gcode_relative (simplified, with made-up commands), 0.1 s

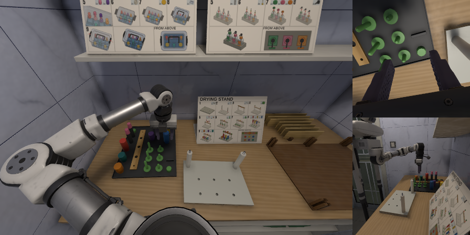R 637 50 196, 0 0 -100, -3 -100 0, 52. Base. Camera 255 -1 639, 76 -1 -65, -1 -100 0

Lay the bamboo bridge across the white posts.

G91 G1 X9.4 Y20.1 Z-5.8 A0.0 B0.0 C0.0 S56.0
